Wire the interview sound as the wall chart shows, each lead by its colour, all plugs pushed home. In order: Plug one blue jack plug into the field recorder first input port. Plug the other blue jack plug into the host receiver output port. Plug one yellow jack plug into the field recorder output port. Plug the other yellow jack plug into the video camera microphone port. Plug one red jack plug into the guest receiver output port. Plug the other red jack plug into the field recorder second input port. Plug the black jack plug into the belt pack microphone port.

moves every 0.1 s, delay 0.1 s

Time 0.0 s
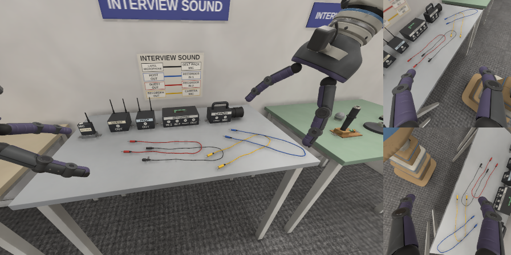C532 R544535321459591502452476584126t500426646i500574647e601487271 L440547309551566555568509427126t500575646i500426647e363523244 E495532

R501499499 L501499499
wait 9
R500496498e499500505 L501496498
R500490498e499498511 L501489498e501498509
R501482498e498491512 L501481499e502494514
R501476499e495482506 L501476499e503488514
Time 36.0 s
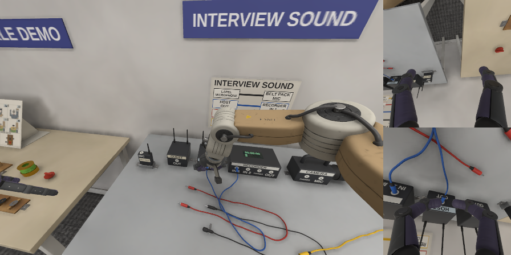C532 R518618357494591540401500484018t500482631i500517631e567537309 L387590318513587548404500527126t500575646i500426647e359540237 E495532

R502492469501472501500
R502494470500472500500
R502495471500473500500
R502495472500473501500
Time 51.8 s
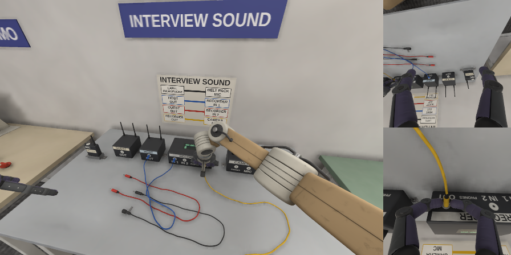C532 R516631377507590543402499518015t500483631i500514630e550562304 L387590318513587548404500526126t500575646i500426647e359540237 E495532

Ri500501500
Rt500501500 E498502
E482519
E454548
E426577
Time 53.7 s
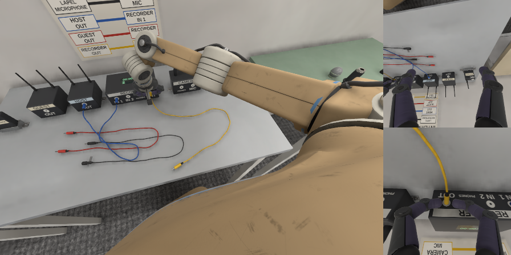C557 R454620373488590543403499475018t500482630i500517631e516555325 L361582269492587549401500484126t500575646i500426647e368532183 E471557

R509490477499488499500
R509494478499486499500
R504492482501486501500e513496511
R505494483501486501500e515479517
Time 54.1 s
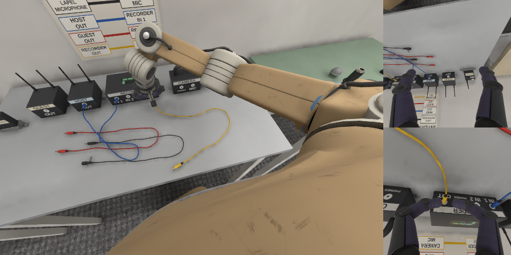C557 R456615365482590541408499461018t500482630i500517631e521559327 L361582269492587549401500484126t500575646i500426647e368532183 E471557

R511499481499485499500e517477517
R514499475498481498500e522485516
R514498469499476499500e526491515
R516498466499474500500e529492514
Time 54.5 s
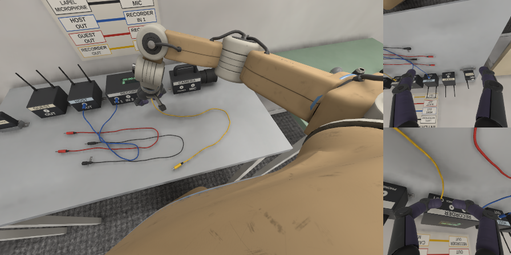C557 R459614356473589537420500440018t500482630i500517631e530552334 L361582269492587549401500484126t500575646i500426647e368532183 E471557

R517498465499473500500e528490512
R518499464499472499500e527488511
R520500463499472499500e526487509
R522500463499472500500e528488508
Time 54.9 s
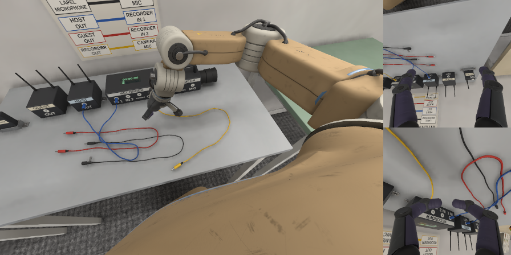C557 R465613341461589524448501414018t500482630i500517631e542548340 L361582269492587549401500484126t500575646i500426647e368532183 E471557

R523500462499473500500
R525501461499473500500
R526502461499472500500
R527503461499472500500
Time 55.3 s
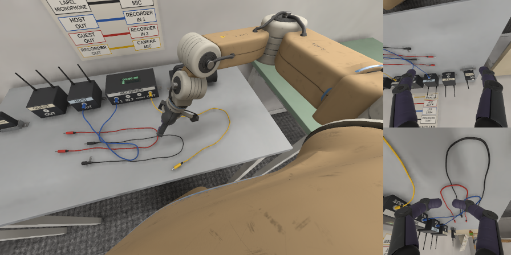C557 R474614325455589508485501401018t500482630i500517631e553546342 L361582269492587549401500484126t500575646i500426647e368532183 E471557

R528503462499473500500
R528505463499473500500
R527506465499473500500
R523507473499478500500
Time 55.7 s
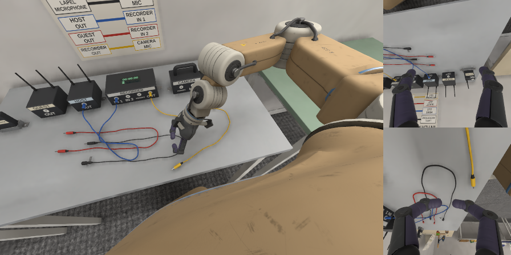C557 R485616308456589489526501403018t500482630i500517631e562549342 L361582269492587549401500484126t500575646i500426647e368532183 E471557

R517506481499482500500
R511506488499487500500
R507505493499491500500
R504503497499495500500
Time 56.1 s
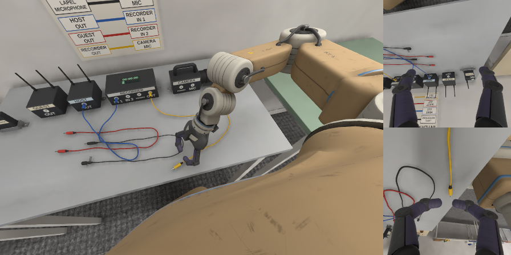C557 R493619299460589477551500414018t500482630i500517631e567552341 L361582269492587549401500484126t500575646i500426647e368532183 E471557

R503502499500497500500
hold
hold
hold
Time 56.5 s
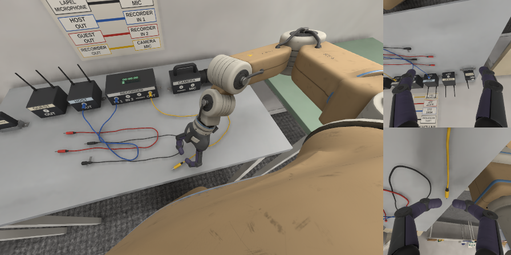C557 R494620298462589474556500417018t500482630i500517631e567553341 L361582269492587549401500484126t500575646i500426647e368532183 E471557

R498503498
R494508496
R492512494500499501500
R492514493
R495514494
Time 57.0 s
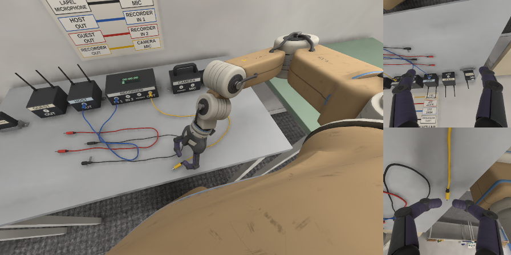C557 R491624297462589474556500417018t500482630i500517631e565556341 L361582269492587549401500484126t500575646i500426647e368532183 E471557

R498513495500500500500t500505500i500495500
R500510497
R500507498i500495500
R501506499t500503500i500495500
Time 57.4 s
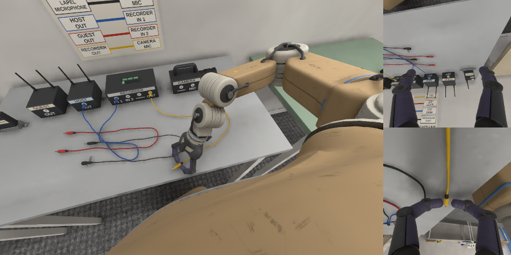C557 R489630295462588473557500418012t500486630i500514631e563560339 L361582269492587549401500484126t500575646i500426647e368532183 E471557

R501505500t500503500i500495500
R501503500t500499500i500499500
Rt500504497i500491495
Rt500510493i500482488
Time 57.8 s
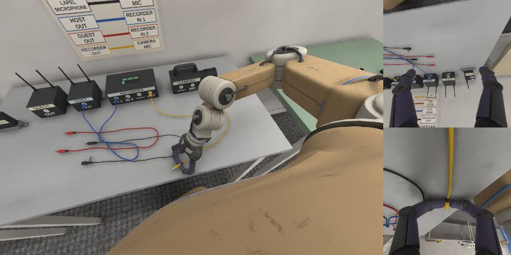C557 R489632295461588473557500418006t500488630i500511630e563562339 L361582269492587549401500484126t500575646i500426647e368532184 E471557

Rt500515490i500476482
Ri500476483
Rt500515490
Ri500475483
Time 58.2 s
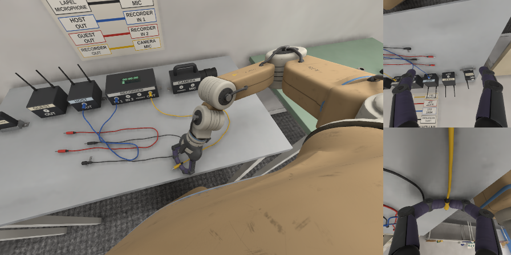C557 R489632295462588473557500418005t500488629i500511629e563562339 L361582269492587549401500484126t500575646i500426647e368532184 E471557

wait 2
R502498500
R502495500
R501490500
R501486501500501500500t500513492i500480486
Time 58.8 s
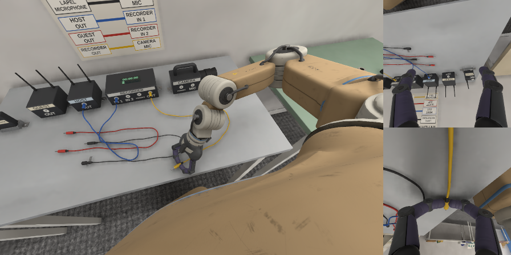C557 R489631295462589474557500418005t500488629i500510630e563561339 L361582269492587549401500484126t500575646i500426647e368532184 E471557

R502487507500505500500t500509494i500485490
R503490515500510500500t500507496i500489493
R504491524500515500500
R504490531500518500500
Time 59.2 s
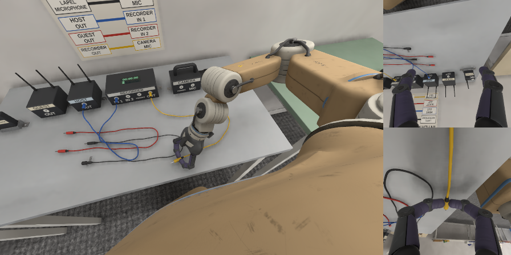C557 R490626300459589478548500412005t500488630i500510630e565558340 L361582269492587549401500484126t500575646i500426647e368532184 E471557

R505491537500522500500
R505492539500525500500
R505493540500526500500
R506494538500525500500
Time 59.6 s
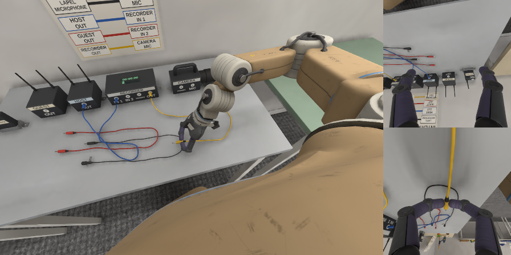C557 R491623316454589492515499401005t500488630i500510630e572555340 L361582269492587549401500484126t500575646i500426647e368532183 E471557

R506495537501526500500
R507495536501526500500
R508496535500526500500
R508496534500526499500
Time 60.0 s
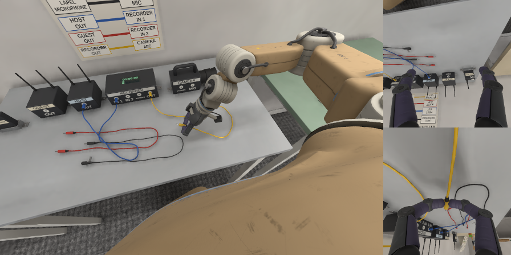C557 R493621333455589510477499403005t500488630i500510630e576552340 L361582269492587549401500484126t500575646i500426647e368532183 E471557

R508497533500525499500
R509497533501525500500t500508495i500487492
R510498532501526500500t500507496i500489493
R510498531500526500500t500509495i500486491e490493503
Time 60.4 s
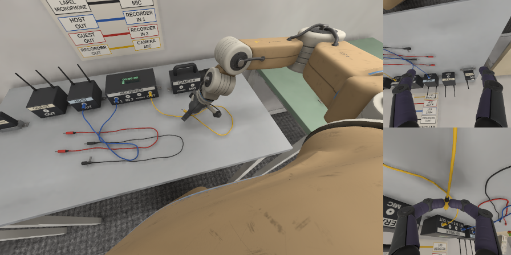C557 R497620348462589526442499418005t500488630i500510630e575551340 L361582269492587549401500484126t500575646i500426647e368532183 E471557

R510498530500526499500t500510494i500484489e486492504
R510499530500526499500t500512492i500481487e485488505
R510500528500525500500t500514491i500479485e483485504
R511500529501525500500t500515489i500477482e484486504
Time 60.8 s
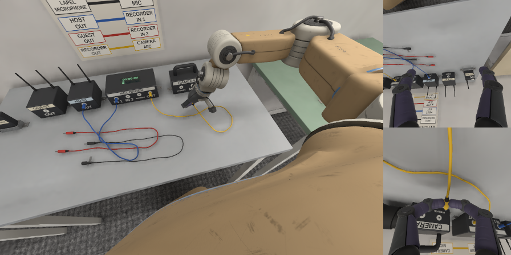C557 R501620362475589537415499447005t500488630i500510630e571547342 L361582269492587549401500484126t500575646i500426647e368532183 E471557

R510502524501521499500t500516489i500476481e484491503
R508502521500516499500t500517488i500474480e486492502
R506503518500509500500e493495501
R504503516t500516489i500476482
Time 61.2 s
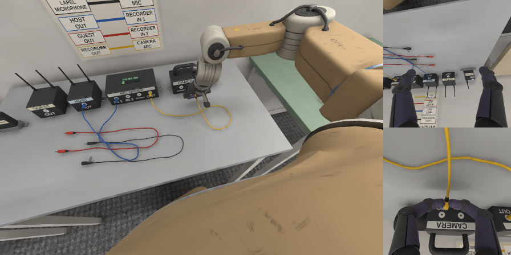C557 R505622372487590543404500472005t500488630i500510630e565542343 L361582269492587549401500484126t500575646i500426647e368532183 E471557

R503503510t500514491i500478485
R501502505t500511493i500483489
R501500502t500508495i500487492
hold
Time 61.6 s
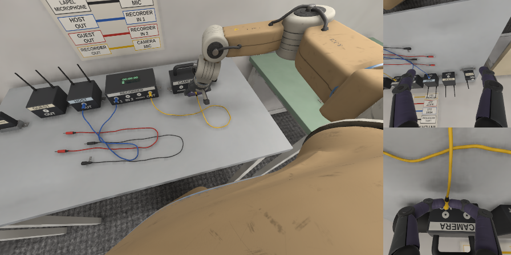C557 R505623376488589543404500473005t500488630i500510631e565542343 L361582268492587549401500484126t500575646i500426647e368532183 E471557

hold
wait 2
R500498503499500500500
R498498508
R497497510499500499500
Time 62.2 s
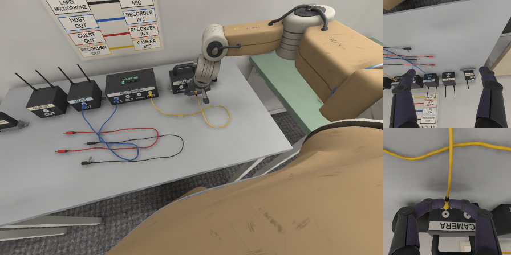C557 R505623378488590542404500473005t500488630i500510631e565542343 L361582269492587549401500484126t500575646i500426647e368532183 E471557

R498498509
R499498507
R500499505
R501499503
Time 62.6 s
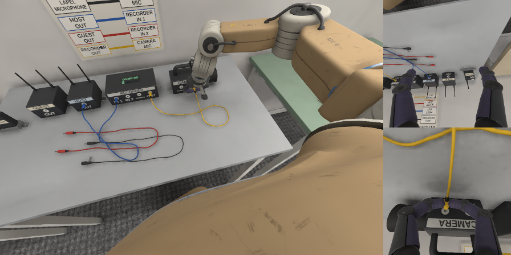C557 R504623381488590542404500473005t500488630i500510631e562542343 L361582269492587549401500484126t500575646i500426647e368532183 E471557

R501499503
R500499503
R500498503
R500498504
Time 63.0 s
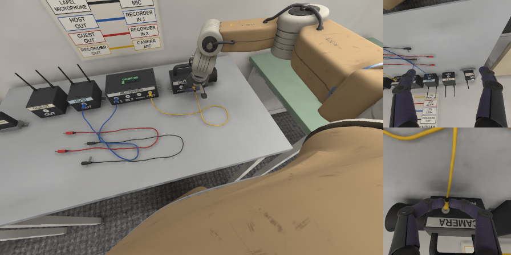C557 R504623383489590542404500473005t500488630i500510631e561542343 L361582269492587549401500484126t500575646i500426647e368532183 E471557

R500498505t500510494i500484490
R499498506t500512493i500482488
R499498507t500513491i500479485
R499498507t500515490i500477483
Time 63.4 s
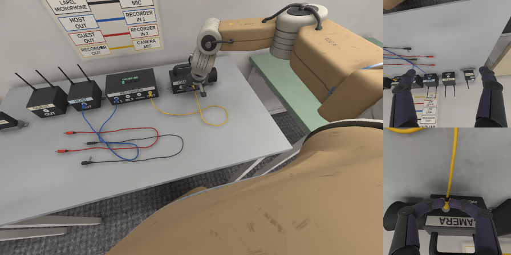C557 R503623385489590541404501473005t500488630i500510631e561542343 L361582269492587549401500484126t500575646i500426647e368532184 E471557

R499498508t500516489i500475481
R499498508t500517488i500474480
R499497509
R498497509
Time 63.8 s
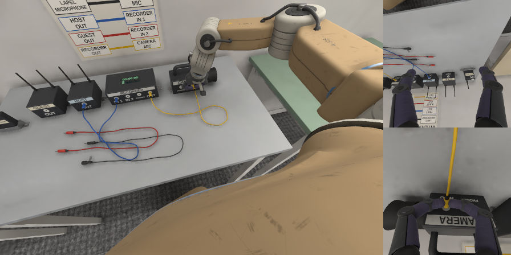C557 R503623387489590541404501473005t500488630i500510631e559542344 L360582269492587549401500484126t500575646i500426647e368532184 E471557

R499497508
hold
hold
R500497504
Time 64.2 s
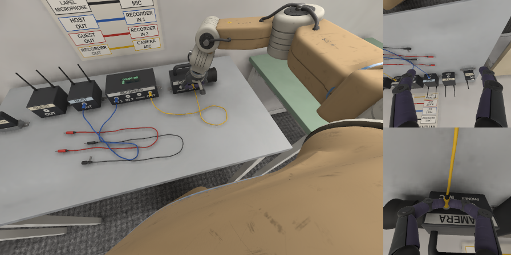C557 R502622388489590541404501472005t500488630i500510631e559542344 L360582269492587549401500484126t500575646i500426647e368532184 E471557

R500497503
R500497502
hold
R500497502500500501500
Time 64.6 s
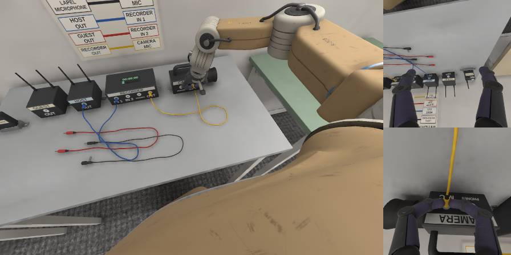C557 R502622387489590541404501473005t500488630i500510631e559542343 L360582269492587549401500484126t500575646i500426647e368532184 E471557

hold
hold
R501498500
R501499498
R501499497
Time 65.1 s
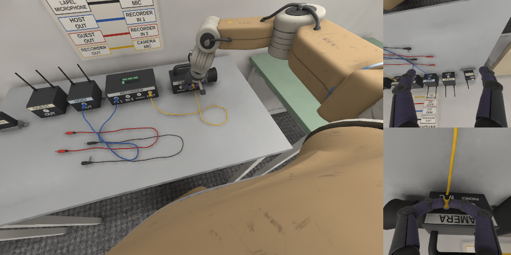C557 R503622387488590541404500473005t500488630i500510631e560542343 L361582269492587549401500484126t500575646i500426647e368532184 E471557

Rt500514491i500480486
R501499498t500505497i500492496
R501499499t500499500i500501500
Rt500497500i500503500
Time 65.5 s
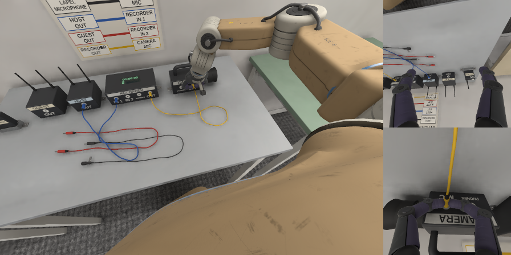C557 R503622387488590541404500473005t500488630i500509631e560542343 L361582268492587549401500484126t500575646i500426647e368532183 E471557

Rt500494500i500506500
Rt500493500i500508500
Rt500496500i500506500
Rt500499500i500503500
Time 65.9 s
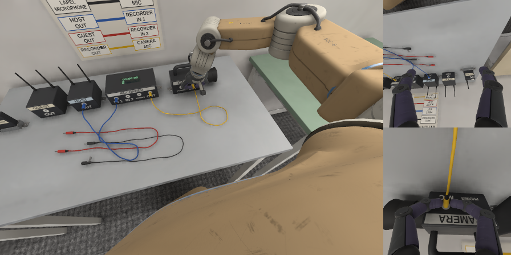C557 R503622387488590541404500473015t500483630i500514631e560542343 L361582269492587549401500484126t500575646i500426647e368532183 E471557

Rt500501500
hold
R502495498
R503491495
R504485491
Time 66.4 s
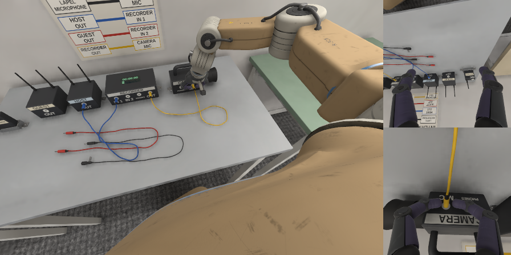C557 R503622387488590541404500473019t500482630i500517631e560542343 L361582268492587549401500484126t500575646i500426647e368532183 E471557

R505481487500499500500
R507479483500494500500
R510481480500487500500
R513483478501481500500
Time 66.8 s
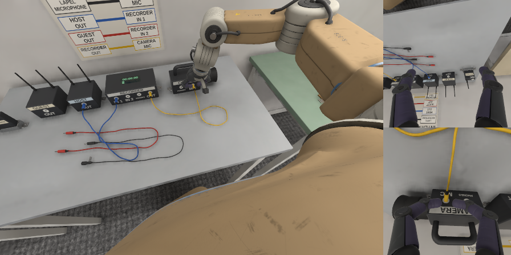C557 R504615381486590541405500469019t500482630i500517631e565538343 L361582268492587549401500484126t500575646i500426647e368532183 E471557

R514485477501476500500
R514487478500474501500e538494492
R513489480500474501500e536494491
R513492481500473501500
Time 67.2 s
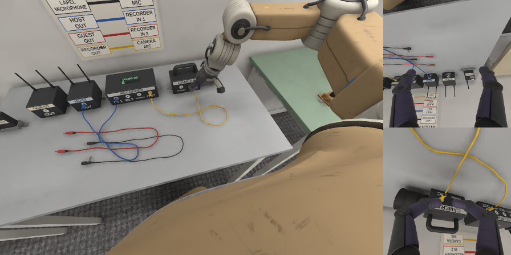C557 R509609372473589536420500440019t500482630i500517631e580536341 L361582269492587549401500484126t500575646i500426647e368532183 E471557

R513494482500473501500
R512494484501473502500
R512494484500474502500
R511495486500478501500
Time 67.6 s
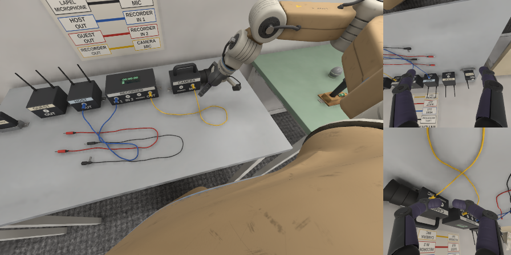C557 R514606364460588524449500414019t500482630i500517631e593535336 L361582269492587549401500484126t500575646i500426647e368532183 E471557

R508495488500482501500
R506496490500487501500
R505496493500491501500
R503497495500495500500
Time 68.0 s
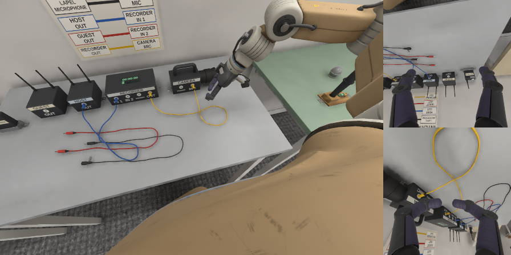C557 R517605359454588513474500403019t500482630i500517631e600535332 L360582269492587549401500484126t500575646i500426647e368532183 E471557

R502497497500497500500
hold
hold
hold
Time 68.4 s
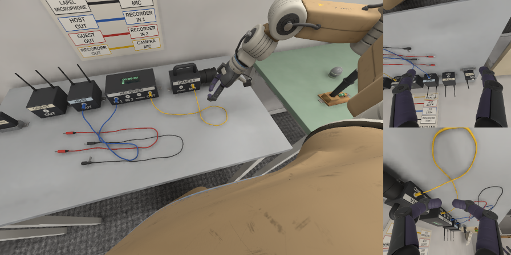C557 R518604357453588510480500402019t500482630i500517631e601535331 L360582269492587549401500484126t500575646i500426647e368532183 E471557

R501499499 B501502501
B503508503
B506516506
B510525509
B513534513
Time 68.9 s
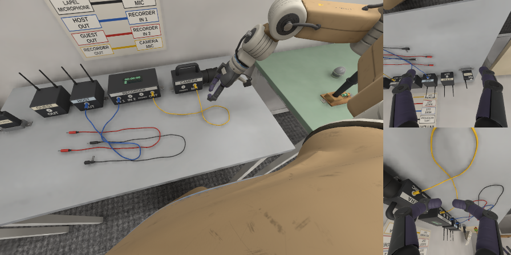C557 R517604357453587510480500402019t500482630i500517631e599535331 L360582269492587549401500484126t500575646i500426647e366532183 E471557

B516542516
B518549518
B520554520
B522560522
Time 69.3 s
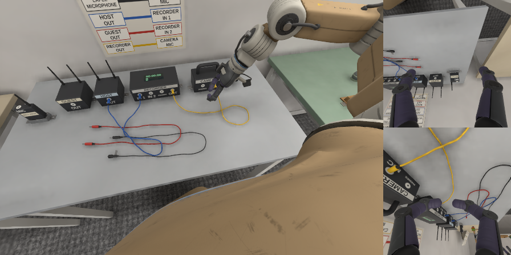C557 R517604357453588510480500402019t500482630i500517631e600535331 L360582269492587549401500484126t500575646i500426647e367532183 E471557

B523562523
B525566524
B525566524
B524565524
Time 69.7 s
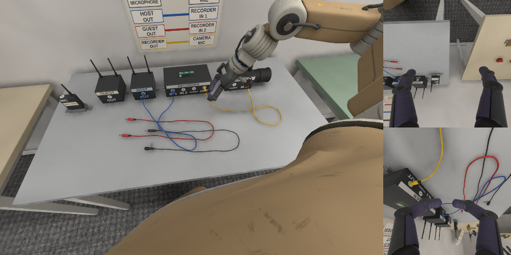C557 R518604357453588510480500402019t500482630i500517631e600535331 L360582269492587549401500484126t500575646i500426647e367532183 E471557

B523562524
B522561523
B521556521
B519550518
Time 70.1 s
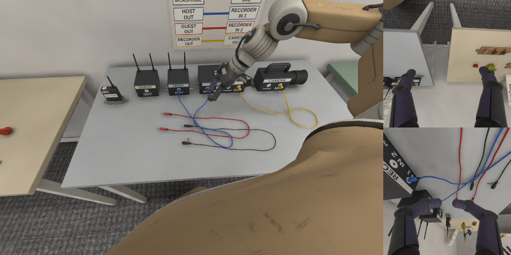C557 R518604357453588510480500402019t500482630i500517631e601535331 L361582268492587549401500484126t500575646i500426647e368532183 E471557

B517545516
B514538514
B511530511
B508520508
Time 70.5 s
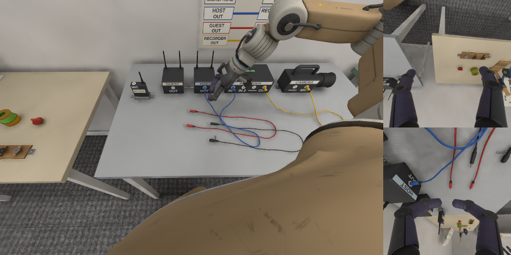C557 R518604357453588510480500402019t500482630i500517631e602535331 L361582269492587549401500484126t500575646i500426647e368532183 E471557

B504511504
hold
hold
hold
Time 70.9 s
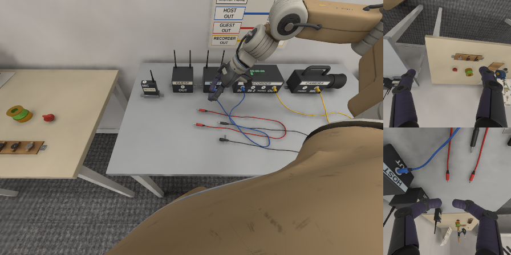C557 R518604357453588510480500402019t500482630i500517631e602535331 L361582269492587549401500484126t500575646i500426647e368532183 E471557

hold
R500509499
R502519499
R503526499
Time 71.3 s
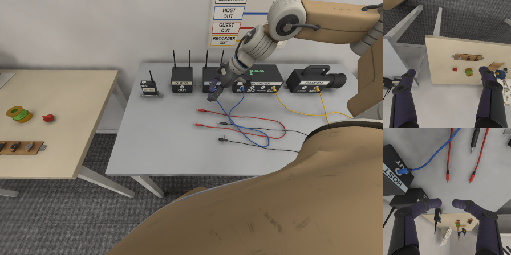C557 R518606358453588510480500402019t500482630i500517631e601536331 L360582269492587549401500484126t500575646i500426647e368532183 E471557

R503529499500499500500
R503524499
R502517499
R501510499 L501498499
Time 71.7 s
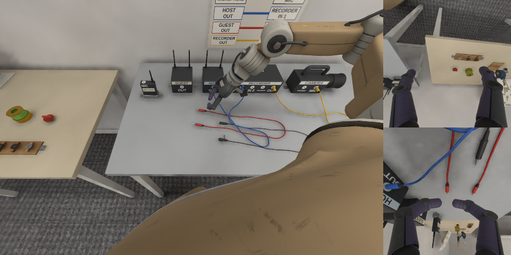C557 R518617357453588509481500402019t500482630i500517631e600541331 L360582269492587549401500484126t500575646i500426647e368532183 E471557

R501504499
R501501499
hold
hold
